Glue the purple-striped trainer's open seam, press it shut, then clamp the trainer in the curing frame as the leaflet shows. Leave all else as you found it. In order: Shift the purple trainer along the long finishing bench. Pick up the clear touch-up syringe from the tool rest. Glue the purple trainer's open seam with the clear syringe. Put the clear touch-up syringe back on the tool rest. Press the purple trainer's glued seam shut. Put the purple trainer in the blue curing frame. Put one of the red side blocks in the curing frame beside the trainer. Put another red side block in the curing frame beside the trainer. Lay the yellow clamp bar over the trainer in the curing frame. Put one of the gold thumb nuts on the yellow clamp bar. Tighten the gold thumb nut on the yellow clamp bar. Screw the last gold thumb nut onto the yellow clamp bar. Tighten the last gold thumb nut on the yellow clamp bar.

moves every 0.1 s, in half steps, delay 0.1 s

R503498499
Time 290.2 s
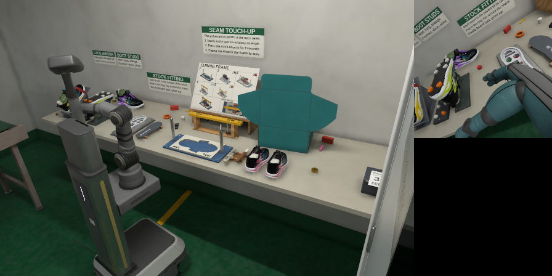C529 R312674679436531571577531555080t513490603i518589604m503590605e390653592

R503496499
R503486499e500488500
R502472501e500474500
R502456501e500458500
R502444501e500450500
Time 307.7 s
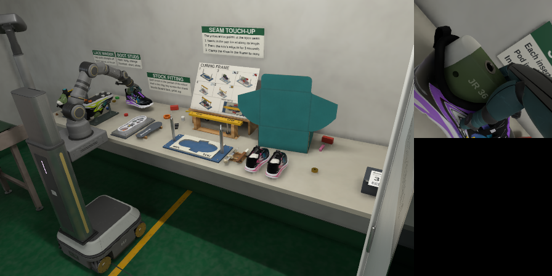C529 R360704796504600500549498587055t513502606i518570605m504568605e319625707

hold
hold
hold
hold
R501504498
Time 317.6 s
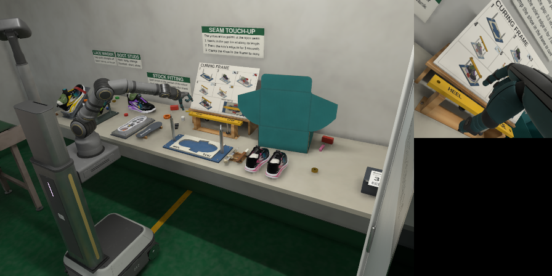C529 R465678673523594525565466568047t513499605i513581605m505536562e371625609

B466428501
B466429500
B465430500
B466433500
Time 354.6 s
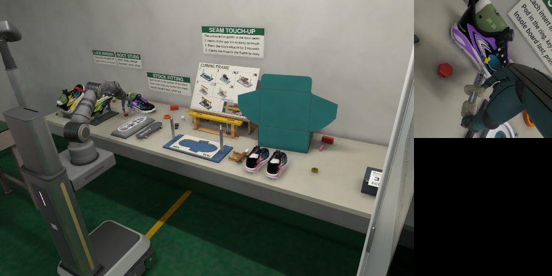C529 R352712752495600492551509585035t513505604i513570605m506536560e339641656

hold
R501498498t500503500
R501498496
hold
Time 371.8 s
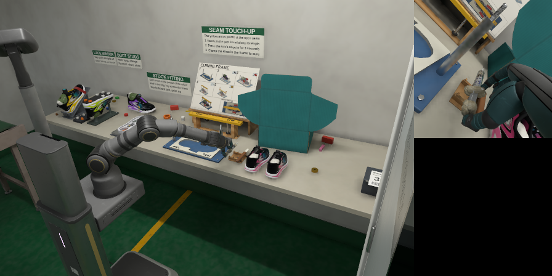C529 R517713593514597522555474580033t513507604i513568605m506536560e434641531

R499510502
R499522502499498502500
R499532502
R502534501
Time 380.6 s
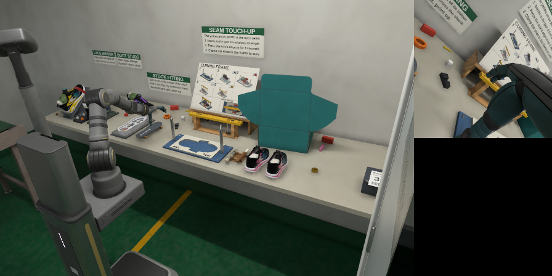C529 R418693668526593528564462567080t513481598i517598599m504599600e375621570

hold
hold
R503500499
hold
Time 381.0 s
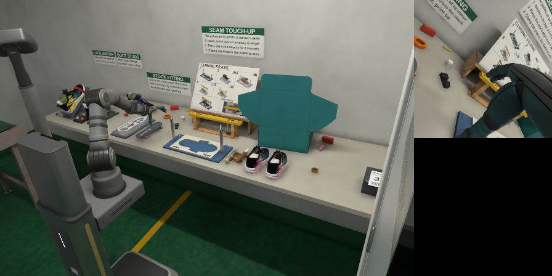C529 R418693668526593528564462567080t513481598i517598599m504599600e375621570

hold
hold
hold
R503498499 B503504500
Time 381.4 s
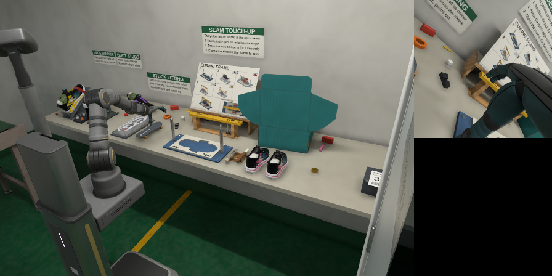C529 R418694668526593528564462567080t513481598i517598599m504599600e375621570

B507511500
R502500501 B513521500
B519530500
B524538500
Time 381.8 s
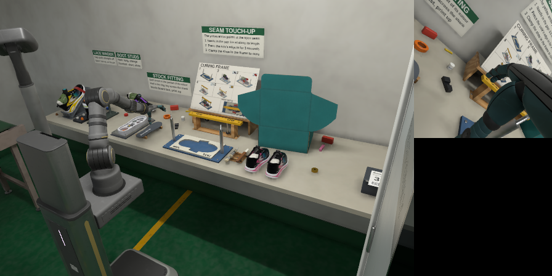C529 R416693673526593528564462567080t513481598i517598599m504599600e373621574

B528544500
B532550500
B536556500
B538560500
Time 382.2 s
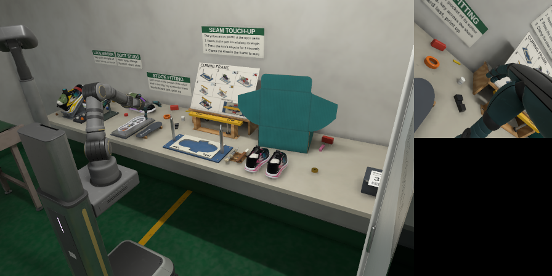C529 R408693690526593528564462567080t513481598i517598599m504599600e365621591

B539562500
B540563500
B541563500
B540562500
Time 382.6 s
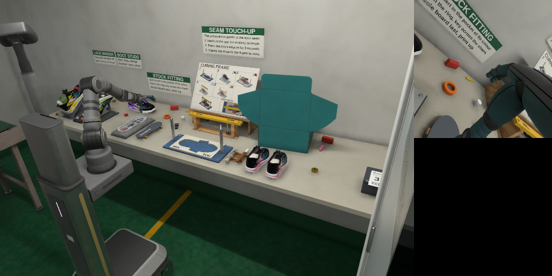C529 R394693719526593528564462567080t513481598i517598599m504599600e352621617

B538560500
B535556500
B532551501
B528544501
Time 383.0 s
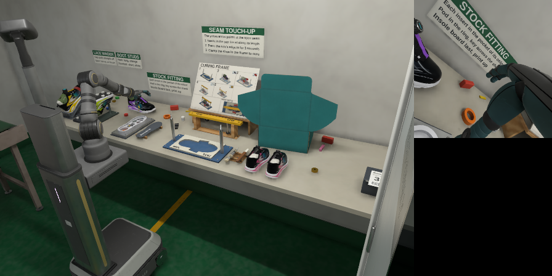C529 R382694744526593527564462567080t513481598i517598599m504599600e340621643

B524537500
B519529499
B514521500
B508512500
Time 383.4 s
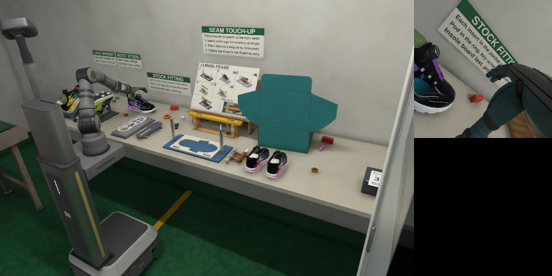C529 R375694760526593527564462567080t513481598i517598599m504599600e332621660

hold
hold
hold
hold
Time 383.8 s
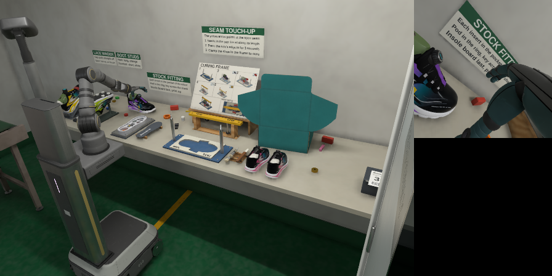C529 R374693761526593528564462567080t513481598i517598599m504599600e331621663

hold
hold
hold
R503506509497498515500
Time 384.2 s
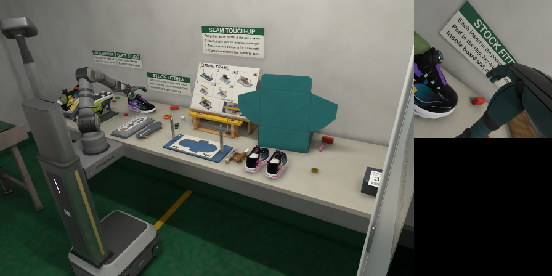C529 R374693761526593528564462567080t513481598i517598599m504599600e331621663

R507512522497496529500
R511516531496492543500
R510518535498492547500
R511520538501492546500
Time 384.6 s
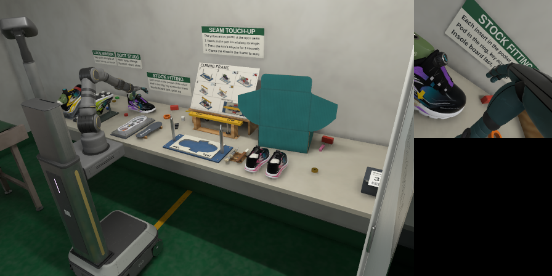C529 R374696765511596526568474569080t513481598i517598599m504599600e335622664

R510520540505494547500
R511524541511494545500
R511528538520494542500
R510534528529492536500
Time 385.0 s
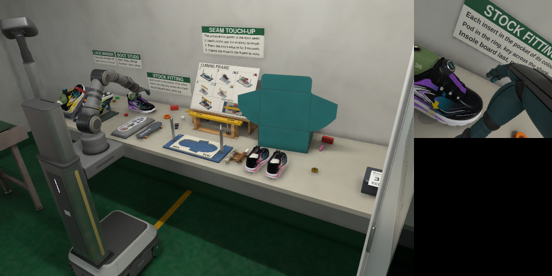C529 R375700771485595529570490571080t513481598i517598599m504599600e348626667

R507540514536492529500
R504546501542492523500
R503548495543492521500
R503548495543492519500
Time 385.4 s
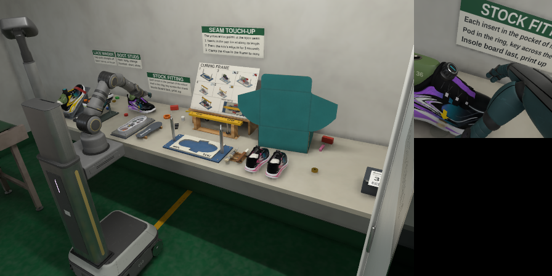C529 R375705775470585543569488572080t513481598i517598599m504599600e357631668

R503544495537494517500
R502530497526496512500
hold
hold
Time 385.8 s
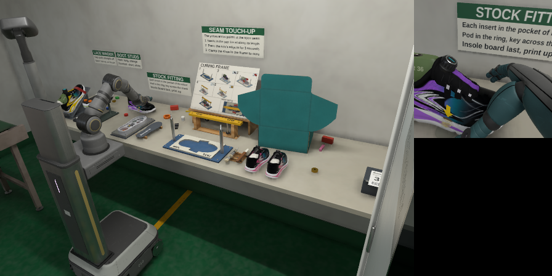C529 R375712775460570559568479571080t513481598i517598599m504599600e362635670

hold
hold
R496510517
R491518532
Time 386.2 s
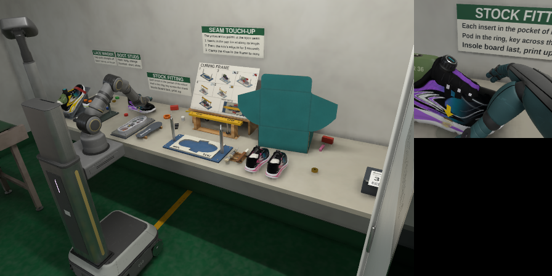C529 R375712774460569560568478570080t513481598i517598599m504599600e363636670

R487528544
R486528543
R487526534
R487522527
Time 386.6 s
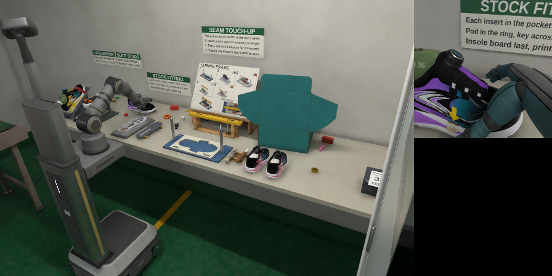C529 R373716781460569560568479571080t513481598i517598599m504599600e362641674

R488520521
R490518519
R492518516
R491514513
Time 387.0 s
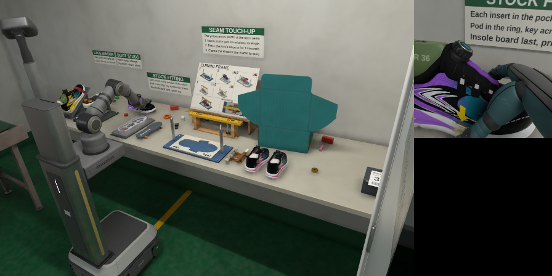C529 R371720784460569560568479570080t513481598i517598599m504599600e361645678

R494510508
R497504505
hold
hold
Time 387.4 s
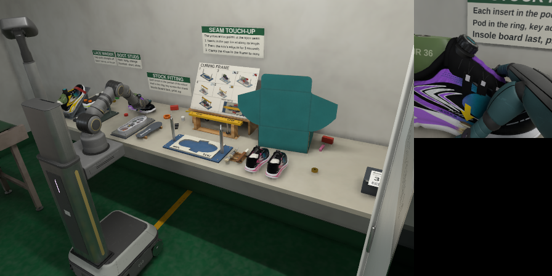C529 R370722786460569560568478570080t513481598i517598599m504599600e360648679

hold
hold
Rt500503502i500497502m500496502
R501500498t500505503i500496503m500494503
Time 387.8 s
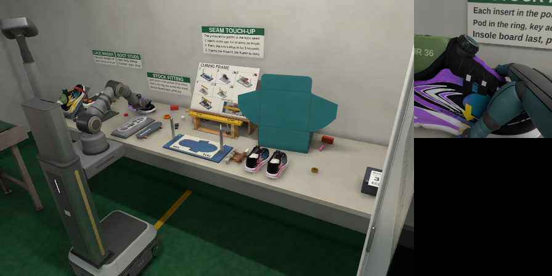C529 R370722787460569560568478570080t513481598i517598599m504599600e360648679

Ri500496503
Rt500504502i500494503m500495503
Rt500504502i500499500m500496502
Rt500505502m500495502
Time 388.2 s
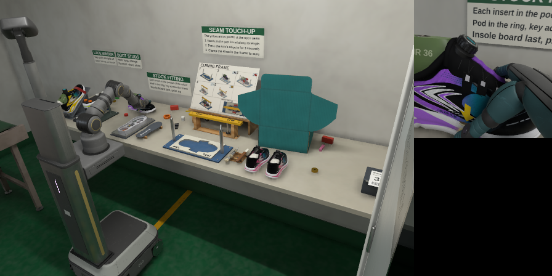C529 R370722787460569560568478570080t513486601i518595602m504592604e360648679

Rt500505502m500495501
Rt500505502m500501500
Rm500501500
hold
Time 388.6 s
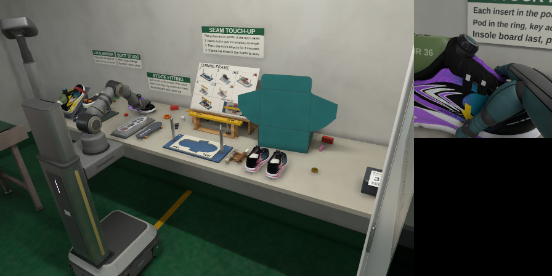C529 R370722787460569560568478570080t513491604i518595601m504590605e360648679

Rt500502501
Rt500503500
Rt500505500
Rt500504500
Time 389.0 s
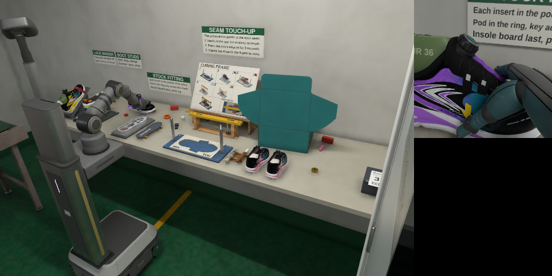C529 R370722786460569560568478570080t513493604i518595601m504591605e360648679

Rt500500501m500499500
Rt500514504i500490504m500493501
Rt501529503i499481505m500488501
Rt501538500i499476505m500485501
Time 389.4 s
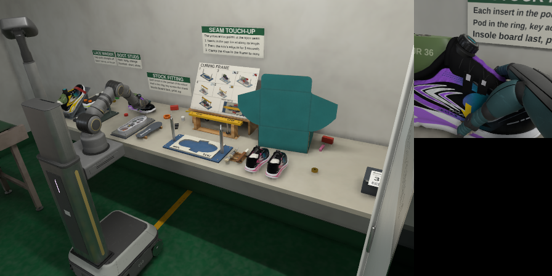C529 R370722786460569560568478570080t513495605i518593602m504590605e360648679

Rt501538500
R500502500t501539499i500481504m500485501
Rt501539499
R500504500
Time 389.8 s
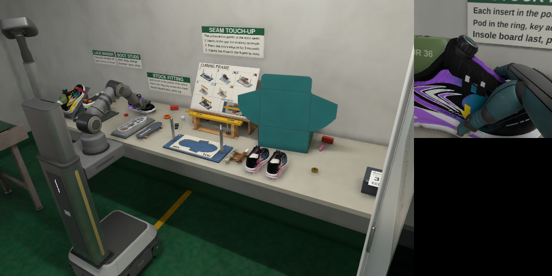C529 R370722786459569559567479571079t513496605i517587603m503588605e361648679

hold
R500506500
hold
hold
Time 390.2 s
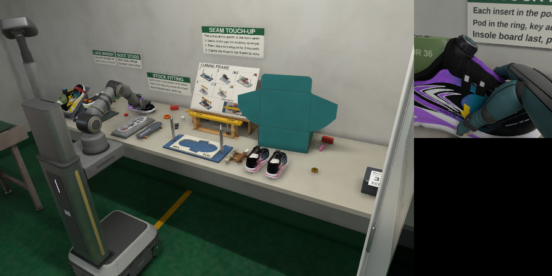C529 R370722787459569560567479571079t514496605i518588603m504588605e361648679

hold
Rt499540499i499483503
hold
hold
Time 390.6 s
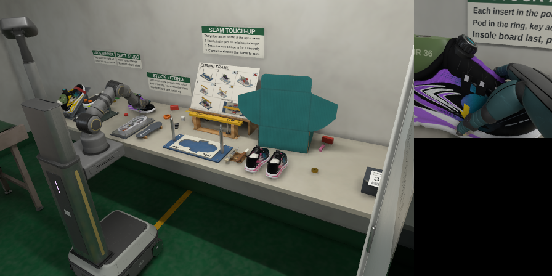C529 R370722787459569560567479571079t514496605i518588603m504588605e361648679

hold
hold
Rt498540499i500484503
hold
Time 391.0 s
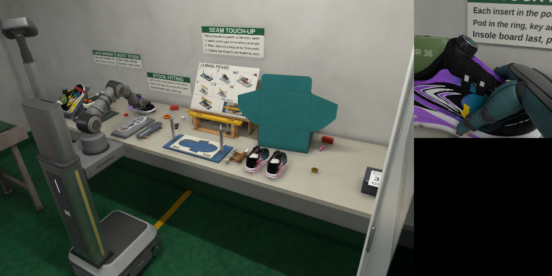C529 R370722787459569560567479571079t514496605i517587603m503588605e361648679

hold
R501506498
Rt497540499m501485501
hold
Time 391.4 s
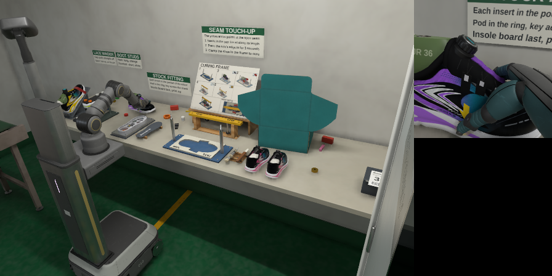C529 R370722787459569560568479571078t514496605i518587603m503588605e361648679

hold
Rt495539498
hold
hold
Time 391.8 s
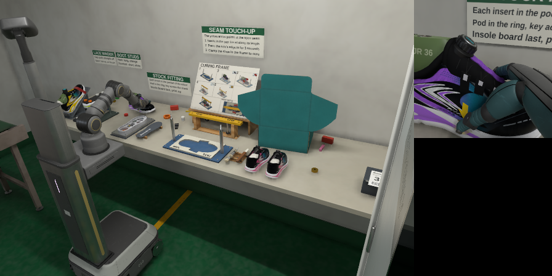C529 R370722787459569560568479570078t516497606i518588603m504588605e360648679

hold
Rt493537498m501483501
hold
Rt491536498
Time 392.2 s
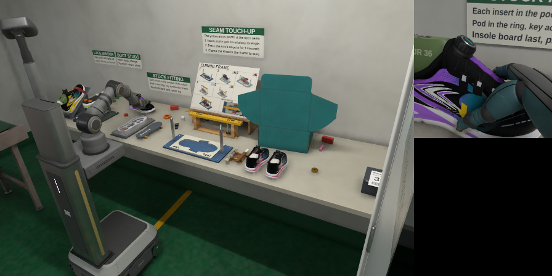C529 R370721787459569560568479570076t516499606i518587603m504588605e361648679

hold
hold
Rt490534497i500484503m501482500
hold
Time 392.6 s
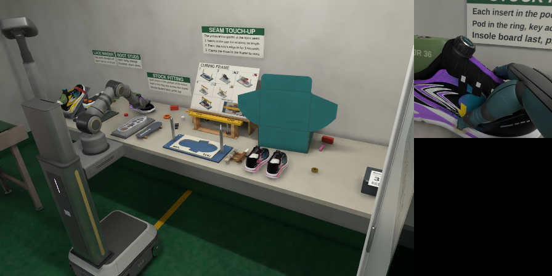C529 R370721787459569560568479570074t516501606i518587603m504588605e361648679

hold
Rt488533497i500484503
R499512497
hold
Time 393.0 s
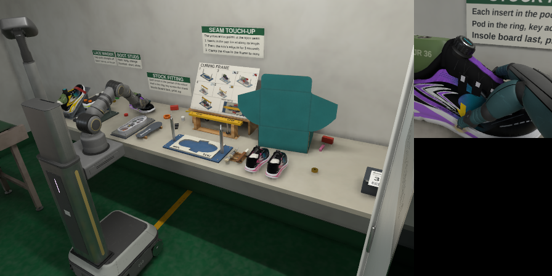C529 R370721787459569560568479570074t516502606i518587603m504589605e361648679

hold
Rt487533496i501484503m501481501
hold
Rt486533496
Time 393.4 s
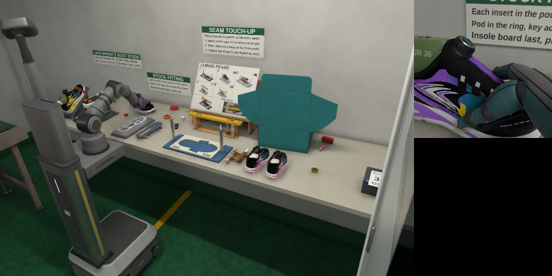C529 R370721787459569560569479570074t516502606i519587603m504589605e360648679

hold
hold
hold
Rt485532496m501480501
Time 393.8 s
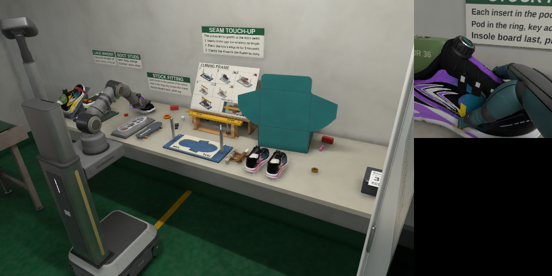C529 R370721787459569561569479570074t516502606i519588603m504589605e360648679

hold
hold
hold
hold
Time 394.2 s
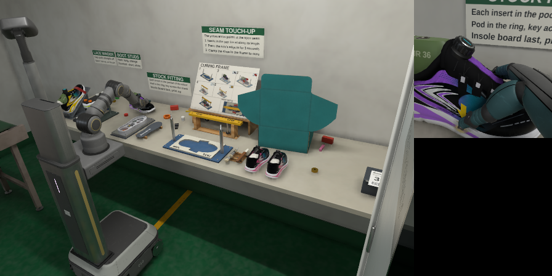C529 R370721787459568561569479570074t515502606i520587603m505589605e360648679

hold
R500500500500500500500
hold
hold
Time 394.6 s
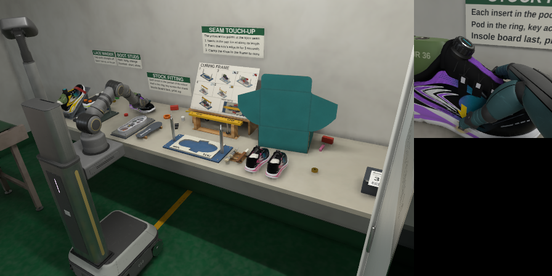C529 R370720787459568561569480569074t513502606i520587603m505589605e360648679

hold
R501504498
R500500500500500500500
Rt491533497i500486503m501480501
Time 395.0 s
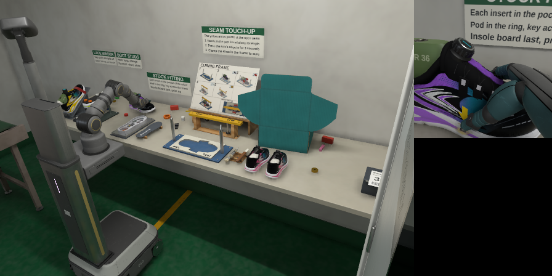C529 R370720787459568561570480569073t511501606i519586603m505589605e360647679

hold
R501500498
R501500498500500500500t494533498
R501500498
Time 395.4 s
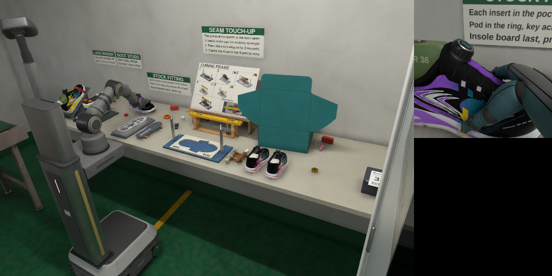C529 R370720787459568561571481568073t509501606i519586604m505588606e360647679

Rt496533498m500481501
hold
Rt498533498i499487503m499480501
R499504497501496496500t498517501i499494502m500490501
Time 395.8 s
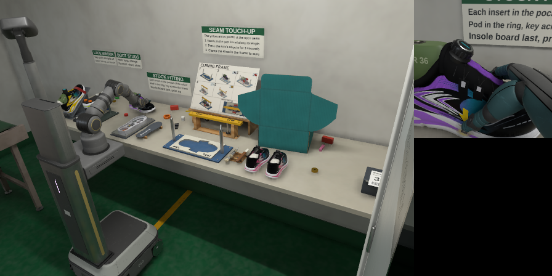C529 R370720787459567561571482568073t509501606i520586604m506588606e360647679

R499514494501492491500t499500500i500499500m501500500
R497518493501492491500t499499500i501500500m501501499
Rt498499499i501500500m500501499
R498512496t497499499i500499501m500501499
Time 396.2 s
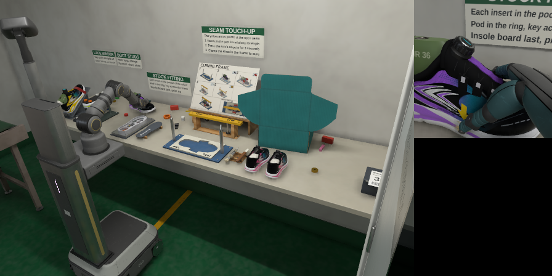C529 R370721787459569560569479570080t512498606i520591602m506591605e360648679

Rt497499500i499498502m500501499
Rt499490496i499505498m499508495
Rt500486494i498504498m498510494
Rt502485493i497500499m498507496
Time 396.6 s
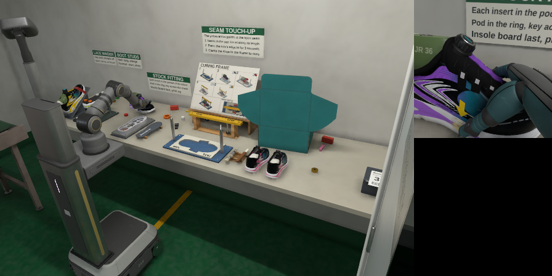C529 R371722787460569560568479570080t510492604i520599600m505595602e361648679

R497504498t502492496i497498499m499501499
Rt501498499i497497499m499497501
Rt499501501i498496499m500496502
Ri499498499
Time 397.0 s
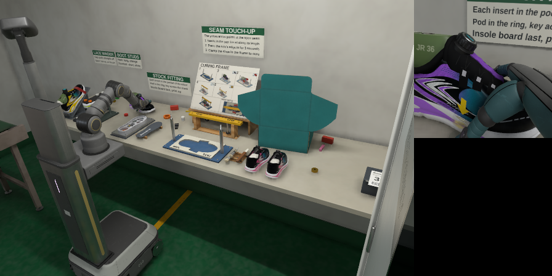C529 R370722786460569560568479570080t512482599i517597599m504598600e360648679

Rt501500500i500499501m500499501
R500496500i501500501
R502494501i501500502
hold
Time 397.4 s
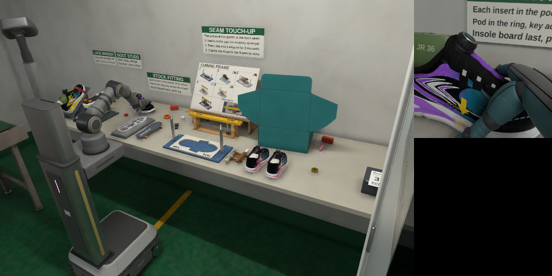C529 R370722786460569560568479570080t512482599i517596599m504597601e360648679

hold
R501498498i501499501
hold
hold
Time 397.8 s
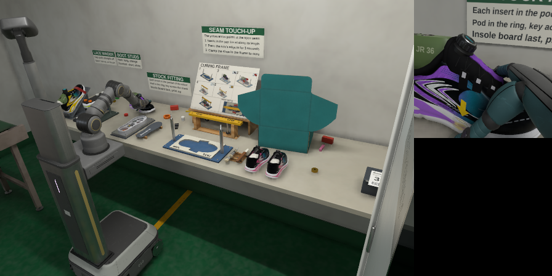C529 R370722787460569560568479570080t513482599i517597600m504597601e360648679

hold
Ri500498500
Rt500498499i500500499m500502499
R501498498
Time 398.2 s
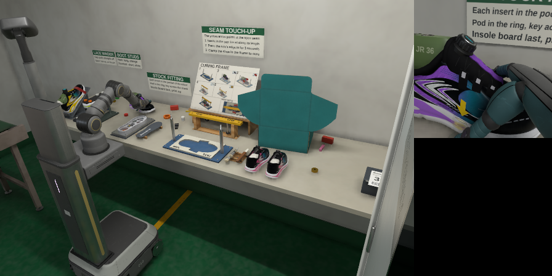C529 R370722787460569560568479570080t513482599i518596600m504597601e360648679

R502496497
R504492493501500498500i500501499
R506488492
R509484487i500501500
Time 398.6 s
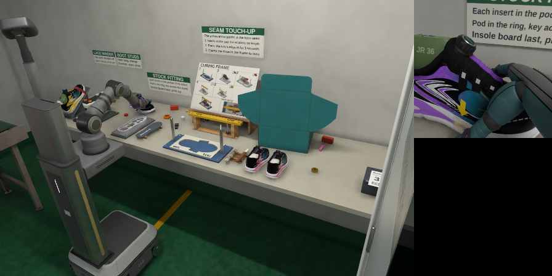C529 R370722786460569560568479570080t513481598i518597599m504599600e360647679

R513480484
R515474477
R517468475498500499500
R509462482492500490500
